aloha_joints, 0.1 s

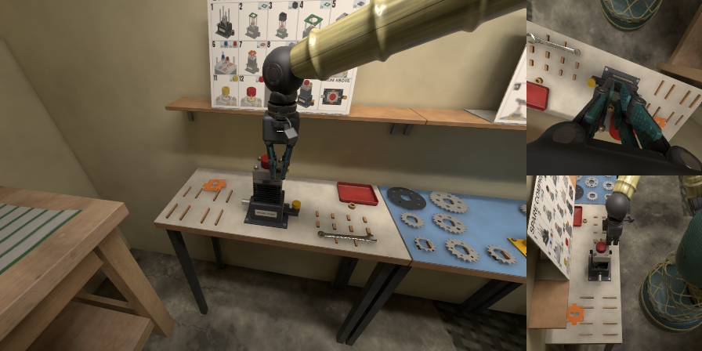R joints 152 23 47 114 -39 -67 63, 583 -30 222, 1 0 -100, 9 100 0, 13. Torso joints 443. Camera 138 1 509, 82 2 -57, 2 -100 0
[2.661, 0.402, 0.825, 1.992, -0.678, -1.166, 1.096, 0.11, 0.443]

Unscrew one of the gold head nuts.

[2.585, 0.477, 0.917, 1.997, -0.768, -1.236, 0.730, 0.00, 0.443]
